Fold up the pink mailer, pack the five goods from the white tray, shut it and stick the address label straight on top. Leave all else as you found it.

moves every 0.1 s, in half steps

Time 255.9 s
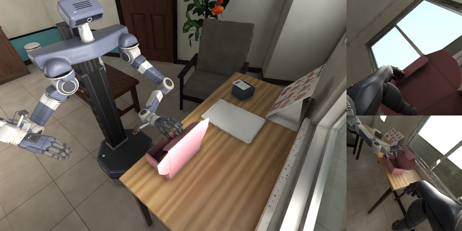C544 R376654358517598500598483496084t515497624i521596626m504596625r488598622l473597606e315663401 L501665387568539438471592526089t515506624i521402625m504401625r488400622l472401605e485670500

Rt500505500i500497500m500495500r500495500l500495502 L503496503498502501500t500495500i500506500m500506500r500505500l500504502e455552516
Rt500512500i500490500m500488500r500488500l500490503 L505480511490510492500t500488500i500512500m500512500r500512500l500510504e480528528
R501498504r500488500l500495502 L506464521483518484500t500488500i500510500m500512500r500512500l500510504
R508498506498498499500t499504500i501492499m500495500r500495500l499497500 L507460527485520481500t500496500i500499500m500499500r500505500
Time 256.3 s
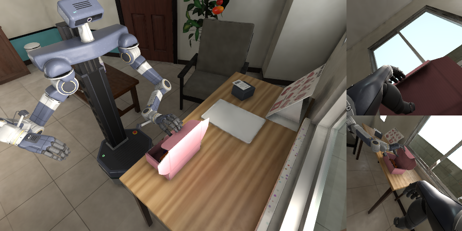C544 R376654358518598500598482497064t516508624i521587626m504586625r488586622l473587610e315663401 L501660389565528429481596521069t515494625i521411626m504411625r488412622l472410609e480676507

R519500508493496498500t499503500i501498500m500498500r500498500 L509464535491520482500t500498501i500499500m500497500l501500500
R540502512486492495500t500501500i500502500r500499500 L511474549508522481500m500497500
R565506520481486491500t500509500i500499500m500497500 L513486565524522481500t500493500i500506500m500505500r500501500l500503500
R586506527474482488500t501500500i500501500m500499500 L517494578536522480500t500495500e532454614
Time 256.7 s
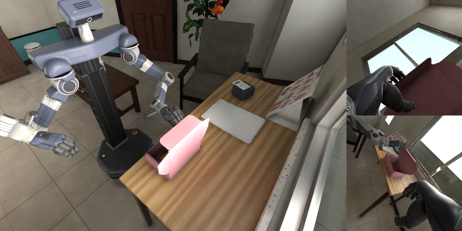C544 R388655360523597490597478507058t515512625i521586626m504584625r488585622l472587609e319667401 L503655400557527422499595532066t515491625i521412626m504410625r488411622l473412609e485673524

R596508528469480485500t500508500i500495500m500498500 L516500585544522480500t500496499e537428618
R600510527467478484500t500497500i500499500m500501500 L515504587548520479500t500495500i500504500m500504500r500501500e538402614
R600510527467478486500 L513504588550520479500t500501500i500502500m500504500r499504500e536374604
R598510528469478485500 L512504586550522479500t500489499i500507500m500505500e526356592
